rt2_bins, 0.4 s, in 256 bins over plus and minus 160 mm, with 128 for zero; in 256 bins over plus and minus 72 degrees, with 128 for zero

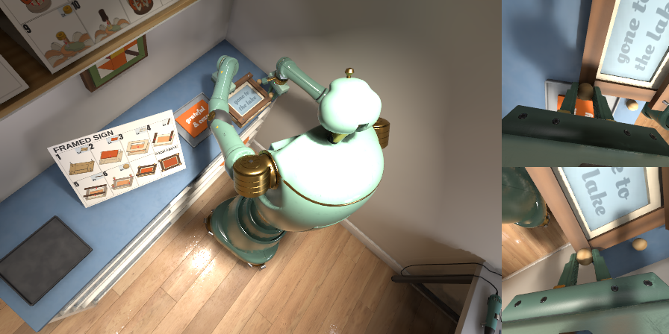R 520 -190 835, 0 -1 -100, 98 19 0, 27. L 581 70 834, 0 0 -100, -93 -36 0, 27. Base. Camera -117 531 1986, 24 -36 -90, -39 -89 24

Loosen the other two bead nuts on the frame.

0 128 128 128 128 128 214 255 128 128 128 128 128 213 255 128 128 128
